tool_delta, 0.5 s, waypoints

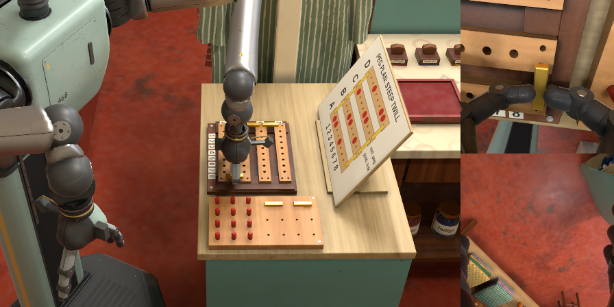R -254 1018 812, 0 100 0, 44 0 90, 126, tips 0 -75 145, 23 74 147, 0 74 147, -23 74 147. L 26 1275 1318, -1 100 7, 3 7 -100, 6, tips 0 15 129, 23 -88 140, 0 -9 131, -23 -86 141. Base. Camera 1300, 1 67 74, 100 -1 0

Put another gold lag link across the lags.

R500500500t500500500i500500500m500500500r500500500 L500500506500500500503t500502500i500500500m500499500r500500500
